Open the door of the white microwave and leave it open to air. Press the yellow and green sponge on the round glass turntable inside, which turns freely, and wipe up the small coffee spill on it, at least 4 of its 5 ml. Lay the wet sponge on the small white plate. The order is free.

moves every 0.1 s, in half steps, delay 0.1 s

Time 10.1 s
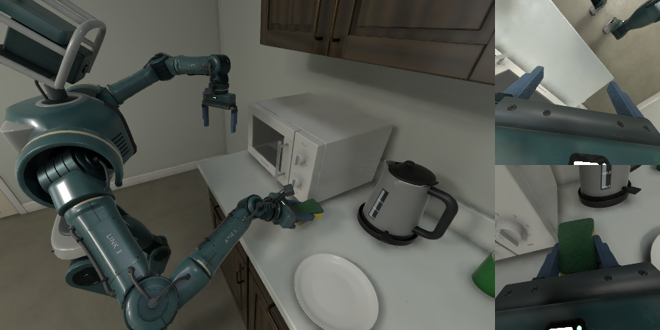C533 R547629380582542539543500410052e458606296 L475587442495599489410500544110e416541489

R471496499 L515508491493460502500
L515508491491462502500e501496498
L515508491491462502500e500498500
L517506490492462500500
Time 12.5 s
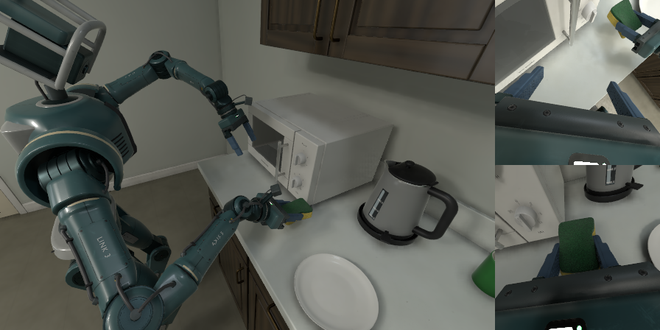C533 R540628379581542542546500411052e455604292 L503599429550585481463500407110e418538484

L540516484495468480500
L539516486496472482500
L532514488498478485500
L523510492497486489500
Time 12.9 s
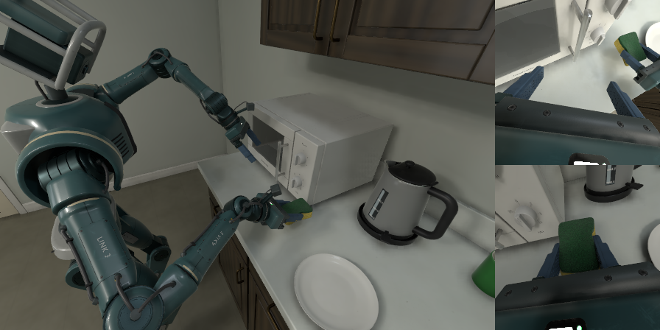C533 R540628379581542542546500411052e455604292 L510602426562578490483501401110e421536475

L514504495498492493500
hold
L501502498501500498500
hold
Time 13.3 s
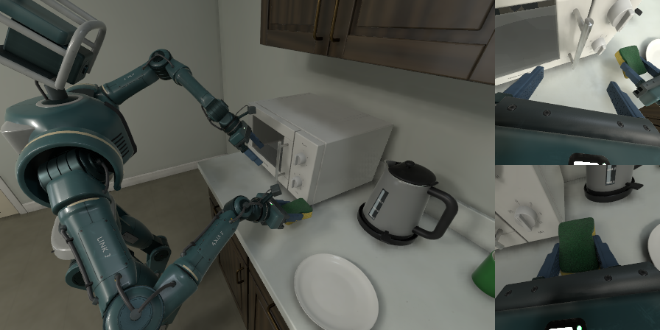C533 R540628379581542542546500411052e455604292 L514603424568573495492500400110e423536471

hold
hold
L508502500500500500460
L518508501500500500460e507508489
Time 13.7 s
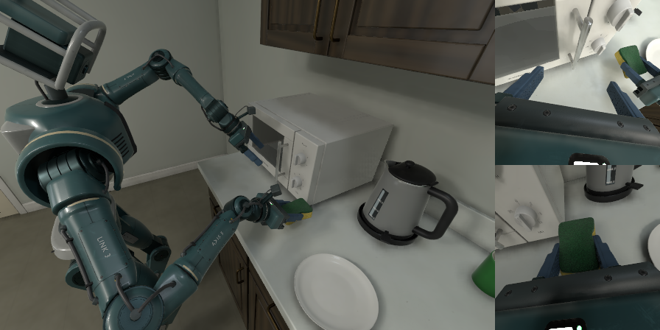C533 R540628379581542542546500411052e455604291 L514603424569572495492500400110e423536471

L533518500500500500460e517520482
L545522502501498498460
L552522499499498498460
L550518499499500498460
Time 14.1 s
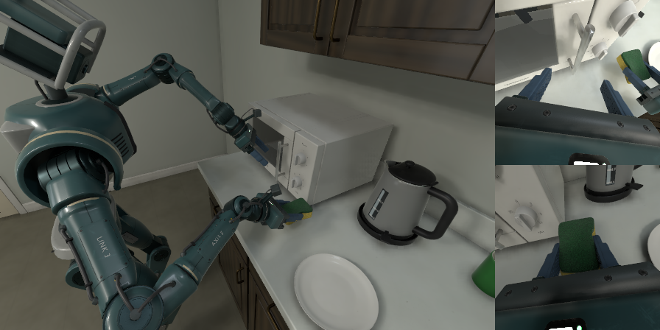C533 R540628379581542542546500411052e455604292 L520606424569572495492500400081e426540468

L546510498501500498460
L538506498501500498460
L528502497500500500460
L519500499500500500460
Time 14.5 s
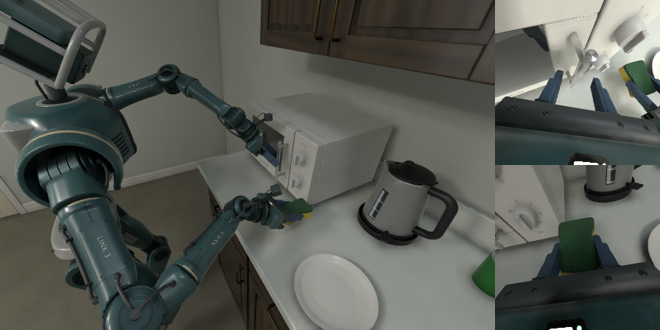C533 R540628379581542542546500411052e455604292 L530609424570572495493500400045e430548464

L508500500500500500464
hold
L500500500
hold
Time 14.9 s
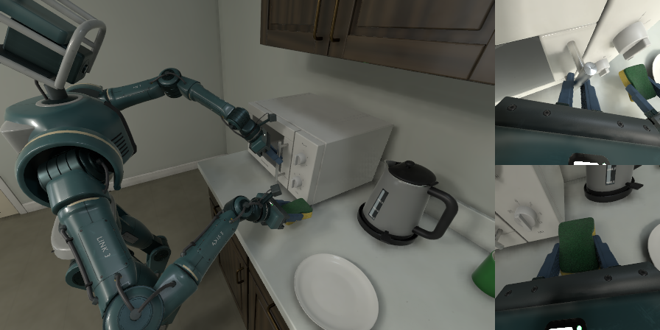C533 R540628379581542542546500411052e455604292 L532609424569572495493500400012e431550462

hold
hold
L499498498500502500500
L493498496500504500500
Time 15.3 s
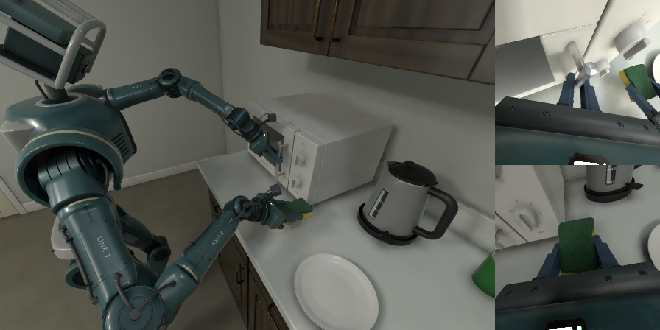C533 R540628379581542542546500411052e455604292 L532609424569572495493500400012e431550462

L485498494500508500500
L474498489500510500500
L457498484498516499500
L443498481498522499500
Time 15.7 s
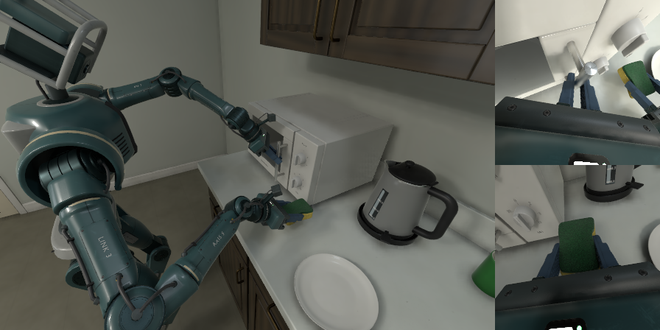C533 R540628379580542542546500411052e455604292 L532609424569572493490500401012e431549464

L438498484500526500500
L427498485500530500500e470470550
L412498487500534500500e464470559
L401498490500538500500e458474563
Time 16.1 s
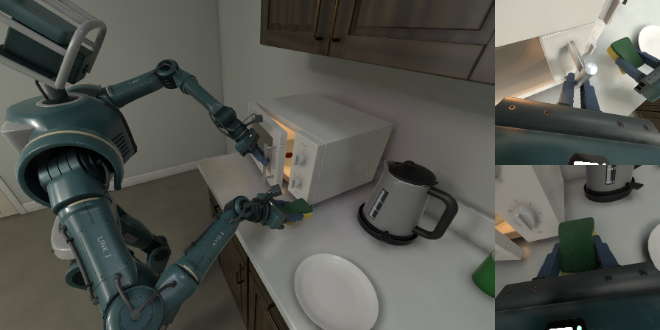C533 R540628379581542542546500411052e455604292 L518609419567571480471500404012e426543473

L397498497499538502500e453478568
L393498505499536502500e449482569
L391498514499534502500e444486570
L389498522499532502500e438488568
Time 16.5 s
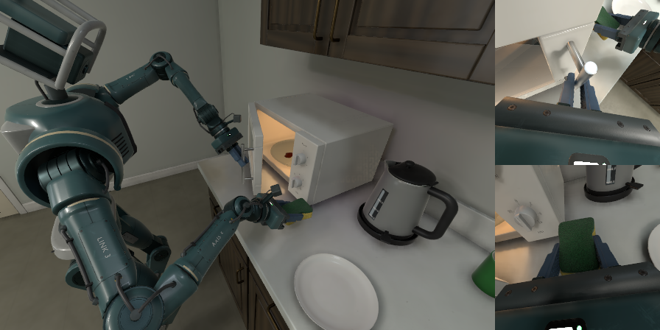C533 R540628379581542542546500411052e455604291 L497609418560571463447500415012e417539486

L393498529499528502500e433492567
L395498538500524500500e427498565
L399498546500520500500
L401498552500518500500
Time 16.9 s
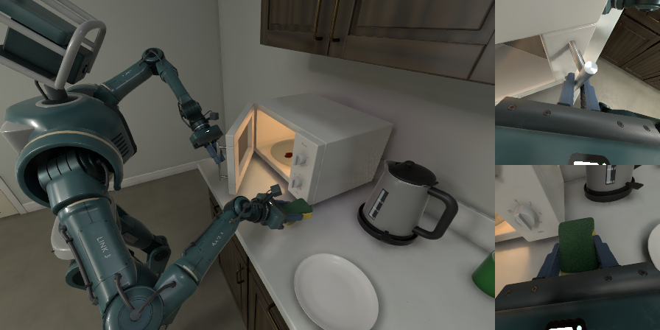C533 R540628379581542542546500411052e455604292 L475610422550571451430500429012e404537500

L407498560500514500500
L412498566500510500500
L419498572502508501500
L424498577
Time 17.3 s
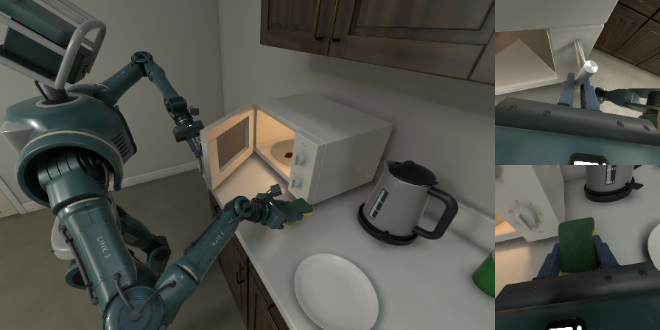C533 R540628379581542542546500411052e455604291 L455610433544571445422500438012e384543514

L430496583
L436496586500496500500
L446496587500492500500
L455496585500488500500
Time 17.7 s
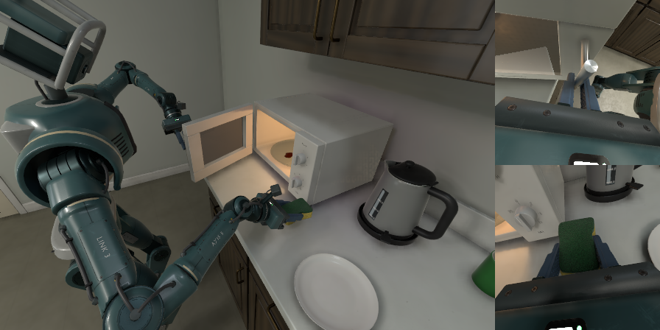C533 R540628379581542542546500411052e455604291 L439610448542572444420500440012e357554522

L465496576500488500500
L475496562500488500500
L486496544
L494496530500494500500
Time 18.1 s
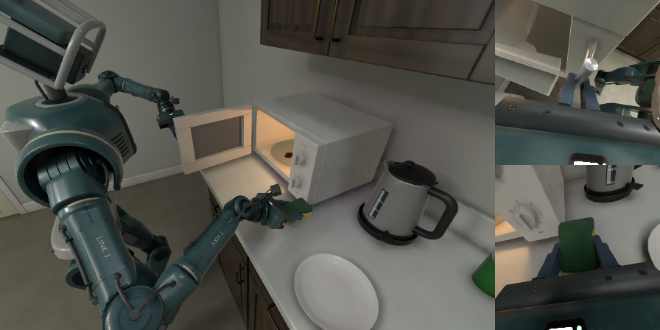C533 R540628379581542542546500411052e455604291 L430610462546571447424500435012e336564520

L500496516500496500500
hold
hold
hold
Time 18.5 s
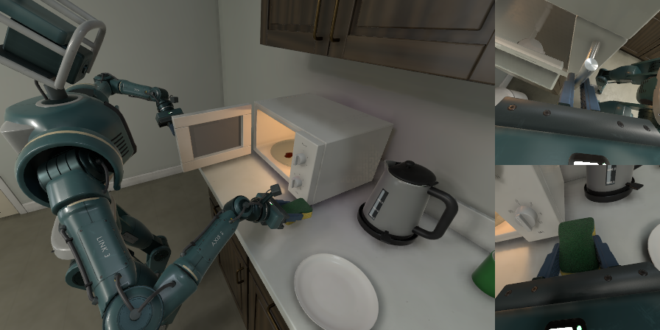C533 R540628379581542542546500411052e455604292 L429610466546572448425500434012e333566519

L500500500500500500500
hold
hold
hold
